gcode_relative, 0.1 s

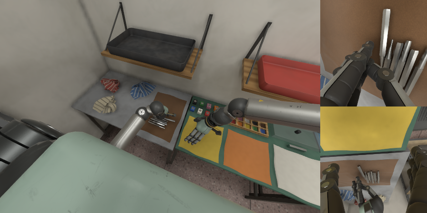R 462 -42 107, 0 34 -94, -100 0 0, 126, tips 0 -75 145, 23 74 147, 0 74 147, -23 74 147. L 530 168 41, 41 -5 -91, -91 -3 -41, 0, tips 0 -26 136, 23 -8 156, 0 -33 156, -23 -9 155. Base. Head 23 54. Camera 122 28 756, 53 22 -82, 39 -92 0

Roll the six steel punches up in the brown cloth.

T2 G91 G1 X-1.8 Y-12.7 Z-1.2 A-2.8 B0.3 C0.1 S0.0
